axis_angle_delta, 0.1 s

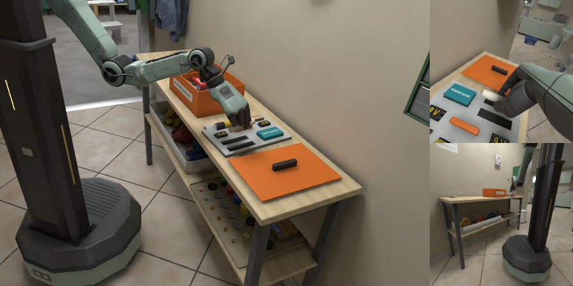R 81 -738 897, 31 -24 -92, -63 -77 -1, 7, tips 19 38 148, 21 73 150, 8 54 75, -14 51 68. Base. Camera -908 -961 1471, 80 26 -55, 34 -94 6

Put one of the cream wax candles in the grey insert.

position: -1.3 -0.9 -4.0; rotation: -0.59 0.21 -0.78 1.1; gripper: 0.0; thumb: 0.1 1.2 -0.3; index: 0.2 -1.3 -0.4; middle: 0.0 0.0 0.0; ring: 0.0 0.0 0.0
base: 0.0 0.0 0.0
